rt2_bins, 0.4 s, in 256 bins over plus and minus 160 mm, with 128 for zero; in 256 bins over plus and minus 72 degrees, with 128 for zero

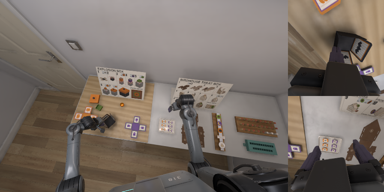R 359 -293 202, 0 0 -100, 0 -100 0, 94. L 380 310 95, 5 -9 -99, 53 -84 10, 0. Base. Camera 215 -11 989, 35 -7 -93, -20 -98 0

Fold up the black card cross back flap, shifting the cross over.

0 128 128 128 128 128 128 0 166 125 128 129 128 98 255 128 128 128
